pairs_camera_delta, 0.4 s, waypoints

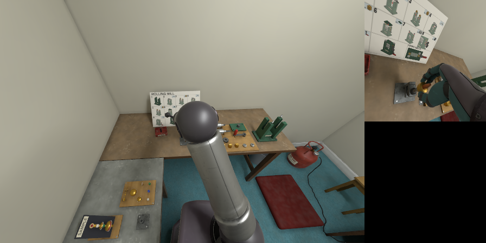R 27 56 859, -1 71 71, 46 -62 63, 21, tips 16 29 124, 24 66 125, 6 65 125, -10 43 56, -22 42 51. Base. Camera 1612, 0 -70 -71

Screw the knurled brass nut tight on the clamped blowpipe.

position x=+0 y=-1 z=+0 rotation rx=+0.0 ry=+40.1 rz=+39.5 grip=-15 thumb thumb_x=+1 thumb_y=+11 thumb_z=-3 index index_x=-1 index_y=-7 index_z=-2 middle middle_x=+0 middle_y=-5 middle_z=-1 ring ring_x=+0 ring_y=-1 ring_z=+0 little little_x=+1 little_y=+0 little_z=+0 | base forward=+0 left=+0 turn_left=+0.0
